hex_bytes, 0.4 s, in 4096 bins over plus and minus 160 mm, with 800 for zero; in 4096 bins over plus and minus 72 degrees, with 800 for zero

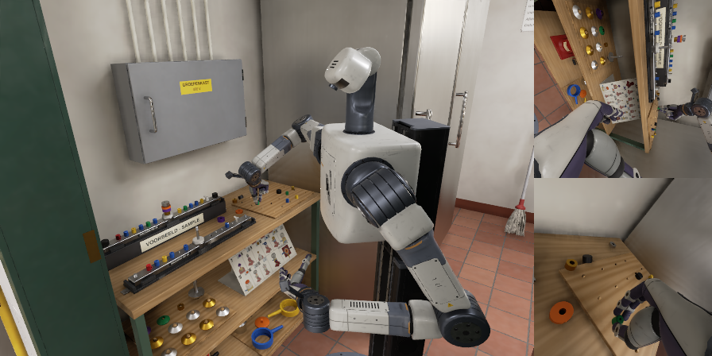R -72 601 1359, 3 99 11, 25 -12 96, 8, tips 15 33 124, 24 56 125, 6 56 125, -9 40 58, -21 40 53. L 63 609 860, 23 -26 94, 67 -66 -34, 96, tips 15 12 123, 21 -106 124, 4 -106 125, -13 -107 122, -28 -104 102. Base. Camera 662, -2 34 94, 100 4 0

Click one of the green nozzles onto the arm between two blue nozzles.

9C23DB6857FB82A6BBFFF8008107FB8008008007F87EF7F87FC8187EC7F88147E6800800800800800800000800800800800800800800800800800800800800800800800800800
